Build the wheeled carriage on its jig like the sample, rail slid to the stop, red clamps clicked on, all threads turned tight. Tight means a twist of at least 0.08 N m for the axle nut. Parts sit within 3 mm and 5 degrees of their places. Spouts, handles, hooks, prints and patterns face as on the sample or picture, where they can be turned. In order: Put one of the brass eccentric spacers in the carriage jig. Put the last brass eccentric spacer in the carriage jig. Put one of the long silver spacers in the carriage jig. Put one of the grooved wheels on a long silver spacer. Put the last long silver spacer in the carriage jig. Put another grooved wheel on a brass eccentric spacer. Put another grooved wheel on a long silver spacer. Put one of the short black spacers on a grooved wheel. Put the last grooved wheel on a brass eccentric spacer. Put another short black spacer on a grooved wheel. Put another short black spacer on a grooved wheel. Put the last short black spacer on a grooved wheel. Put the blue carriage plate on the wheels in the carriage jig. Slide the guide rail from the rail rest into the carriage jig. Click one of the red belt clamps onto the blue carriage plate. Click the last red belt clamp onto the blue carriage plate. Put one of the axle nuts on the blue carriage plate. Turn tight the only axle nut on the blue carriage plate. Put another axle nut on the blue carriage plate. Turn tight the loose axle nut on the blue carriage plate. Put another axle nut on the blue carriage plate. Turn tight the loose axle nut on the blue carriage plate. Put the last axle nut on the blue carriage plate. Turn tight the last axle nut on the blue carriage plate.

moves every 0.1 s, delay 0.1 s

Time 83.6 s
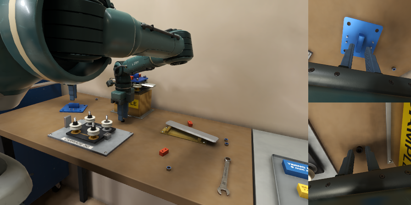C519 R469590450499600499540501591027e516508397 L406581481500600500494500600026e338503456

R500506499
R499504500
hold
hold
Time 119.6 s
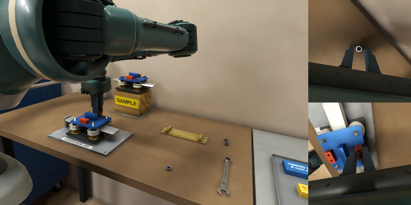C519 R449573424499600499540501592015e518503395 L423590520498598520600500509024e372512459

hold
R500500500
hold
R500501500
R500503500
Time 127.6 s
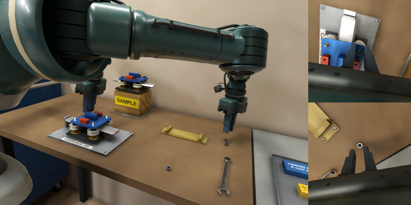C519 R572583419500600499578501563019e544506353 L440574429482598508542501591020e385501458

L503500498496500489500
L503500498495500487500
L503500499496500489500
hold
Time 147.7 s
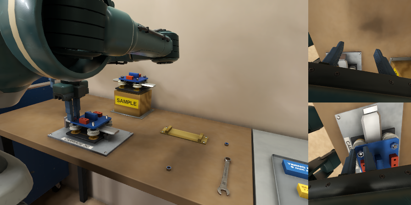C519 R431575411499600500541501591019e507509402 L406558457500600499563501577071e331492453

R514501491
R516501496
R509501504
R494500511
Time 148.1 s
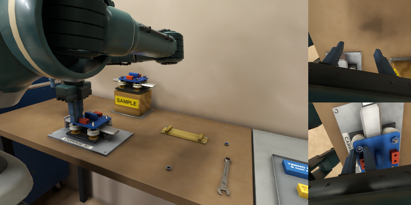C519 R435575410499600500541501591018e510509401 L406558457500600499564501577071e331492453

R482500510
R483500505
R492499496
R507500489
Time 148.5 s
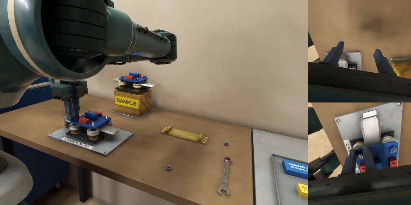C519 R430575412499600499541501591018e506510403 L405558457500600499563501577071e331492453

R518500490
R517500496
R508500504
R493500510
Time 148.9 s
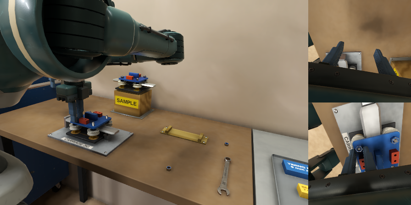C519 R436575410499600500541501591018e510509400 L406558457500600499564501577071e331492453

R482500510
R483500504
R492500496
R506500489
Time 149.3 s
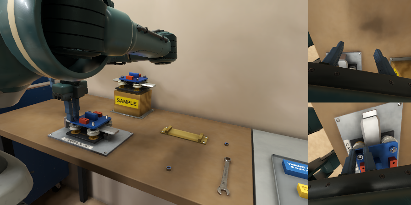C519 R430575412499600499541501591018e506510403 L405558457500600499563501577071e331492453

R518500490
R517500495
R509500504
R493500511e491496506
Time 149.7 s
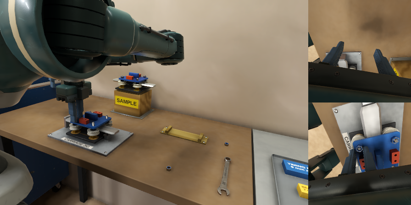C519 R436575410499600500541501591018e510509400 L406558457500600499564501577071e331492453

R482500510
R483500504
R492499496
R507500489
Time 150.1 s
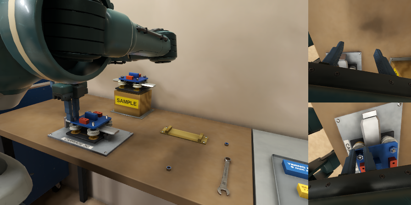C519 R430575412499600499541501591018e505509403 L405558457500600499563501577071e331493453

R518500489
R517500495
R508500505
R494500511
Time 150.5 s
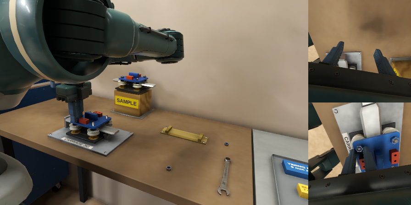C519 R436575410499600500541501591018e510508401 L406558457500600499563501577071e331493453

R482500510
R483500504
R492500495
R507500488
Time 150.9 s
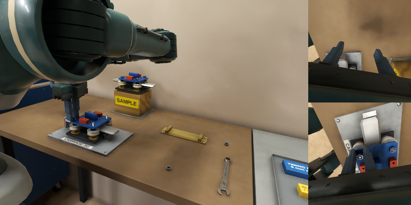C519 R430575412499600499541501591018e506509403 L405558457500600499563501577071e331493453

R518500490
R517500496
R508500504
R493500511
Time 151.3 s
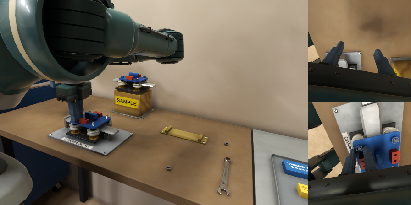C519 R436575410499600500541501591018e510509401 L406558457500600499564501577071e331493453

R481500510
R483500504
R492500495
R507500489
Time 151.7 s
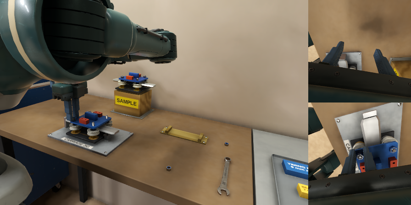C519 R430575412499600499541501591018e506509403 L405558457500600499563501577071e331493453

R518500489
R517500496
R509500504
R493500511
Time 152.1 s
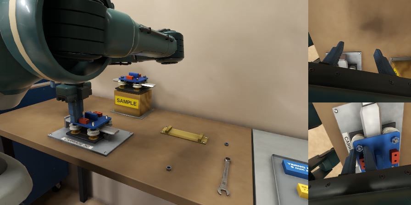C519 R436575410499600500541501591018e510509401 L406558457500600499564501577071e331493453

R482500510
R483500504
R492500495
R506500489
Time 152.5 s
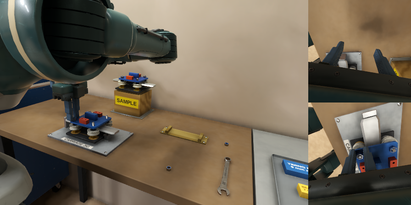C519 R430575412499600499541501591018e506509403 L405558457500600499563501577071e331493453

R518500489
R517500495
R509500504
R494500511
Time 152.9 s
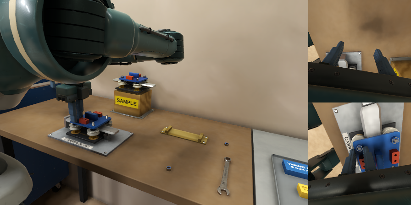C519 R436575410499600500541501591018e510509401 L406558457500600499564501577071e331493453

R482500510
R482500504
R492500496
R507500489
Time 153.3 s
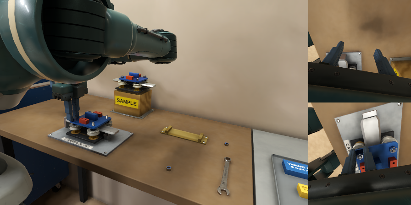C519 R430575412499600499541501591018e506509403 L405558457500600499563501577071e331493453

R518500489
R517500495
R509500504
R493500511e492497505
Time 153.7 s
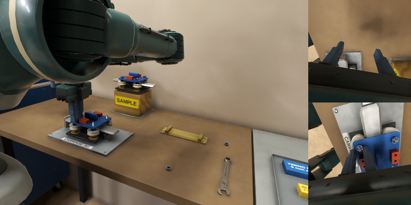C519 R436575410499600500541501591018e510509401 L406558457500600499564501577071e331493453

R483500510e482498510
R489500505
R501500497
R506500495
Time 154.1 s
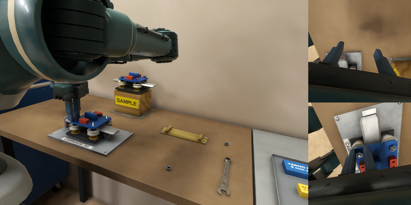C519 R432575412499600499541501591018e506508403 L405558457500600499563501577071e331493453

hold
hold
hold
R493500500
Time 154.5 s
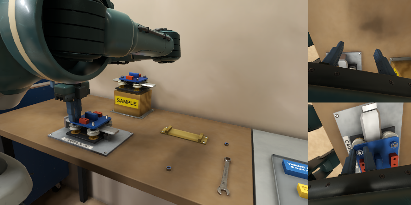C519 R433575411499600500541501591018e508508402 L405558457500600499563501577071e331493453

R489500498
R501500494
R514500491
R517500496
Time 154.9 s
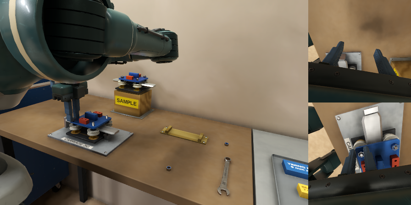C519 R432575410499600500541500591019e506509403 L405558457500600499563501577071e331493453

R509500504
R494500511
R483500510
R489500505
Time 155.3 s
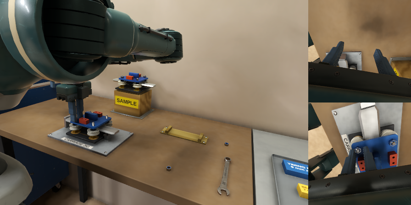C519 R433575411499600499541502591019e509508401 L406558457500600499563500577071e331493453

R501500498
R506500495
hold
hold
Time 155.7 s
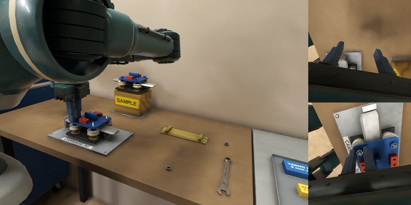C519 R433575411499600499541501591018e508509402 L406558457500600499564501577071e331493453

hold
R500500500500501500482
R500500500500503500500
R500500500500511500500
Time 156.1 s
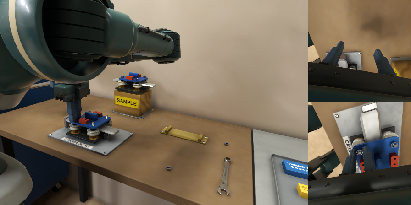C519 R433575411499600500542501591014e508509402 L406558457500600499563501577071e331493453

R500500500500520500500
R500500500500525500500
R500500500500528500500
R500500500500528500500
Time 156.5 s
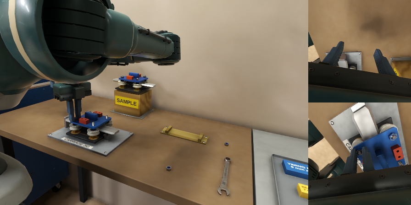C519 R433575411499600499567501575013e508510402 L406558457500600499563501577071e331493453

R500500500500528500500
R500500500500529500500
R500500500500529500500
R500500500500529500500
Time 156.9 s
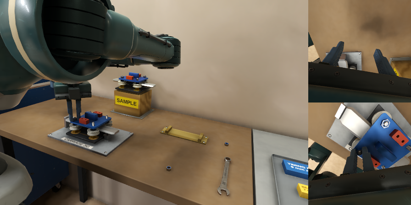C519 R433575411499600500591501541013e508513401 L405558457500600499563501577071e331493453

R500500500500527500500
R500500500500498500500
hold
hold
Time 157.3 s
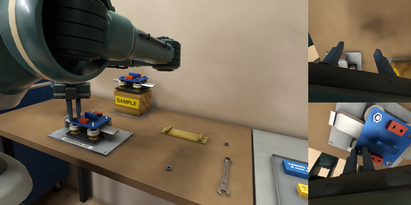C519 R433575411499600500596501527014e508514401 L406558457500600499563501577071e331493453

hold
hold
R500500500500506500500
R500500500500512500500
R500500500500510500500
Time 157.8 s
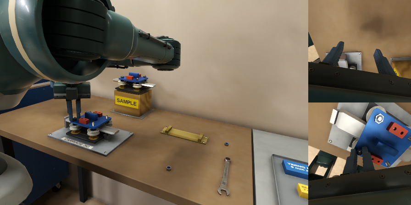C519 R433575411499600500597501526014e508514401 L406558457500600499563501577071e331493453

hold
hold
R500500500500501500510
R500500500500501500506
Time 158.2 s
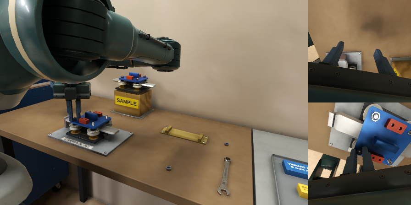C519 R433575411499600500598501518014e508514401 L406558457500600499563501577071e331493453

hold
hold
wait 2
R501489499
R504479498500499500504
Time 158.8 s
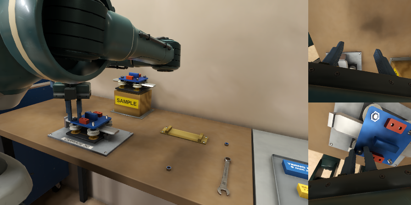C519 R433575411499600500599501517020e508515401 L406558457500600499563501577071e331493453

R513479496500497500500
R524486493500493500500
R537495489500489500500
R547502485500486500500
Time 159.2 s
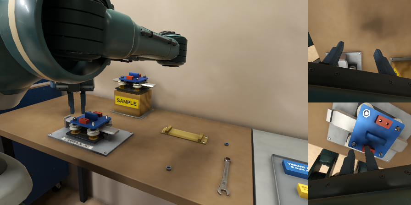C519 R438567409499600500598501522024e514510398 L405558457500600499563501577071e331493453

R552505483500484500500
R553505483500483500500
R553506482499483499500
R554506482500483499500e536490440
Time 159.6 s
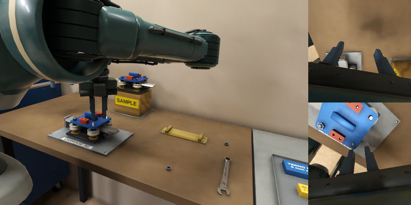C519 R459569401498600500590502543024e532508379 L406558457500600499563501577071e331493453

R553506483500483500500
R553505482500483500500
R553506481500483499500
R553506480500484499500
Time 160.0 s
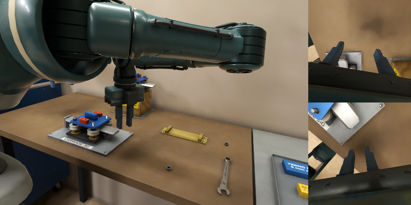C519 R481571393498600500577501564024e544505351 L406558457500600499563501577071e331493453

R551507478500484500500
R549508476500483500500
R544510472500483499500
R537514470500485499500
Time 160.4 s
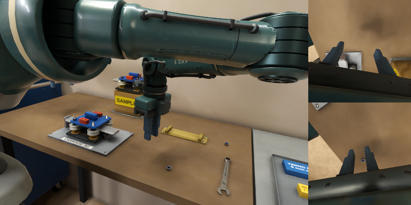C519 R503574383498600500559501581024e544503321 L406558457500600499563501577071e331493453

R525522475500487499500
R514528483500490499500
R506528492
R502523498500498500500
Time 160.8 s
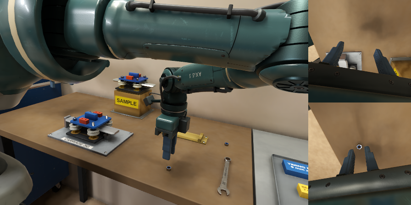C519 R514583372499600500543500590024e540502306 L405558457500600499563501577071e331493453

R500513500
hold
hold
hold
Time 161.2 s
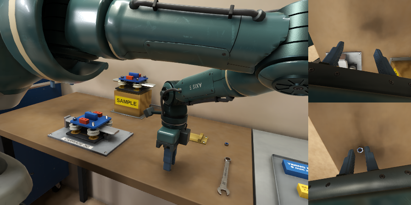C519 R514589371499600500541500591024e541502308 L406558457500600499563501577071e331493453

hold
R500505501499499500500
R500510502499499499476
R500508501
R500503500
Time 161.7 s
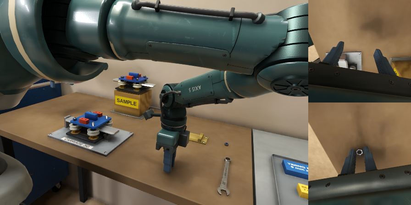C519 R514592372500600499540501591015e541503310 L406558457500600499563501577071e331493453

hold
hold
hold
R499489501
R498476502
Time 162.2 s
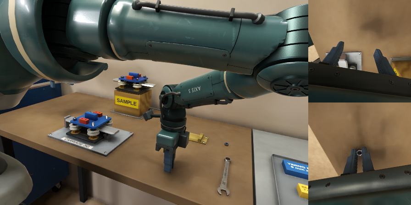C519 R514592372500600499541501591012e541503310 L406558457500600499563501577071e331493453

R492466508500498500500
R485464516500496500500
R476471527500493501500
R469479534500490501500e511500553
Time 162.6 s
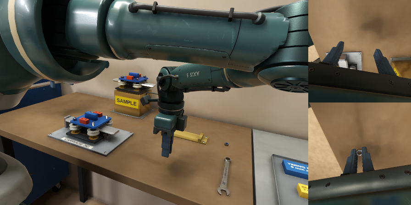C519 R511579375500600499538500592012e541502310 L406558457500600499563501577071e331493453

R464485537500489500500
R461488537500489499500
R457490532500490500500
R453490528500490501500
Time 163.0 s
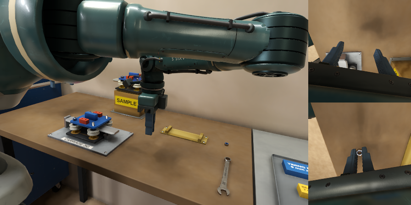C519 R497572391500600499524501597012e546502336 L406558457500600499563501577071e331493453

R450491521500489501500
R447493514500489500500e479499562
R445494508501489500500e474499559
R446495503500489500500e468500556
